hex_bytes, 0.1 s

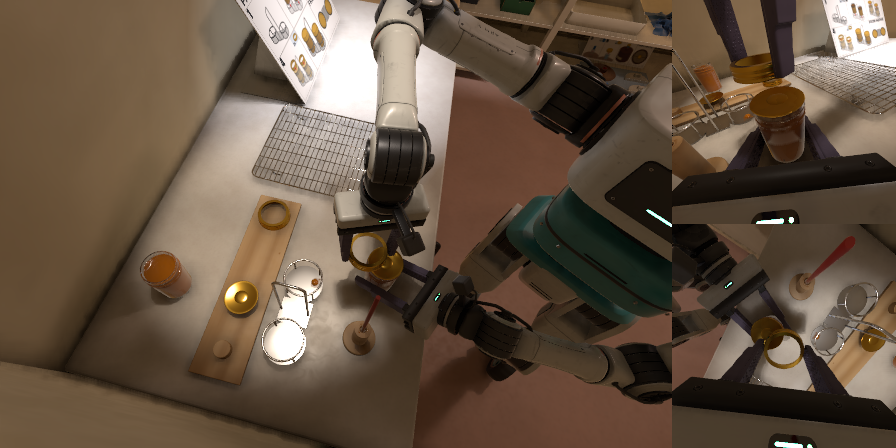R 79 573 262, -1 100 0, -99 -1 -15, 73. L 100 681 267, -72 38 58, 63 0 78, 62. Base. Camera 1621, 3 88 48, 100 -4 0

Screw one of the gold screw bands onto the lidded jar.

83778A81D7F980A77C81480080080080080080098B800800800
